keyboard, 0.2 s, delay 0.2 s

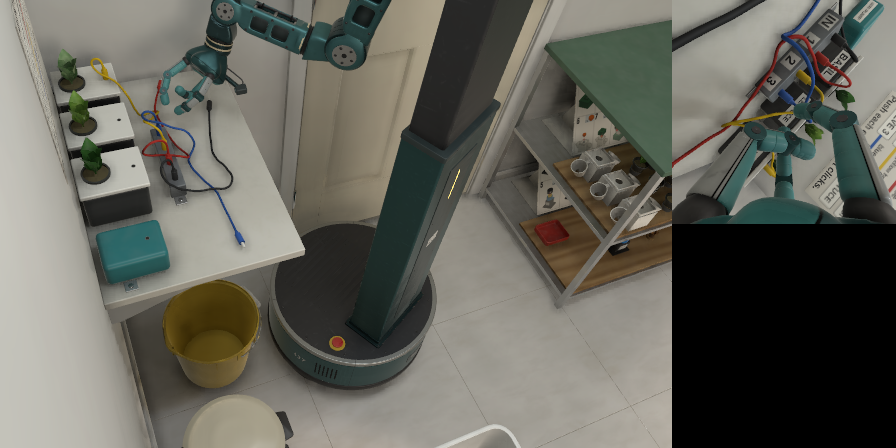R -240 981 1055, -53 49 -69, -25 -87 -42, 30, tips 0 27 115, 19 11 152, -19 11 152. Base. Camera 1060, 9 79 61, 99 -12 0

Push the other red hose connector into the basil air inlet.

> a4 r33 w11 i9 q1 j7 x1
